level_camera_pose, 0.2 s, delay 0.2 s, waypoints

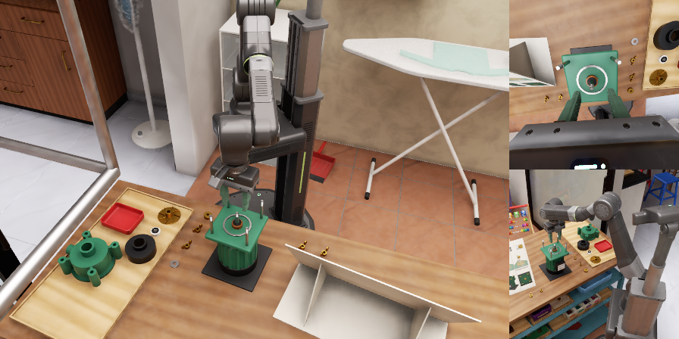R -37 786 734, 0 100 0, -92 0 39, 46. Base. Camera 1037, 1 67 74, 100 -2 0
R491696434500600500408500539046 B500500500

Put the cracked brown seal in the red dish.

R492700433501600500408501538046 B501500500
